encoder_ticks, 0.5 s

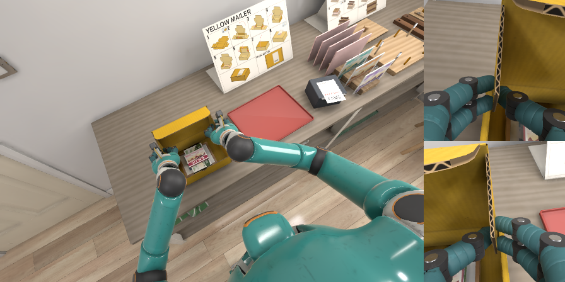R joints 49 20 -36 115 -1 -99 144, 545 -76 958, 79 -4 -61, -7 -100 -2, 0, tips 0 -7 145, 12 7 146, -12 7 146. L joints 41 22 -25 118 3 -93 130, 553 131 952, 78 0 -63, 1 -100 1, 0, tips 0 8 144, 12 -6 146, -12 -6 146. Torso joints 476. Base. Camera 158 70 1609, 45 -15 -88, -48 -87 -11
2601,2276,1642,3358,2036,923,3683,0,0,-7,145,12,7,146,-12,7,146,2514,2295,1769,3390,2078,984,3533,0,0,8,144,12,-6,146,-12,-6,146,476,0,0,2048

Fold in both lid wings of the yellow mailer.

2616,2240,1624,3323,1991,897,3716,0,0,17,131,12,-13,136,-12,-14,135,2529,2262,1746,3372,2021,958,3569,0,0,-14,131,12,13,136,-12,13,137,476,0,0,2048
